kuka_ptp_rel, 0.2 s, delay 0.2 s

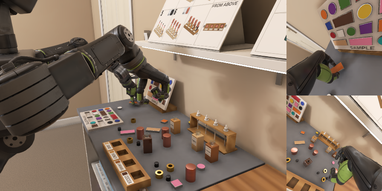R joints 144 78 -124 127 -97 74 -132, 411 -310 212, 0 1 -100, 100 2 0, 18, tips 17 24 106, 17 70 108, 6 43 74, -10 40 66, -21 39 60. L joints 102 34 -120 96 61 -78 115, 558 226 28, 1 0 -100, -71 -71 0, 10, tips 15 -29 124, 15 -65 125, 7 -45 63, -10 -43 56, -22 -42 51. Torso joints 314. Base. Camera 126 -876 448, 38 87 -31, 91 -42 -4

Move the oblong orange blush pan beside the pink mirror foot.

L: PTP_REL {A1 -0.56, A2 -0.09, A3 -0.11, A4 -0.20, A5 -0.46, A6 0.29, A7 0.29}
L: GRIP(0.0)
L: SET_thumb({thumb_x -0.4, thumb_y 1.9, thumb_z 0.7})
L: SET_index({index_x -0.4, index_y -2.4, index_z 1.0})
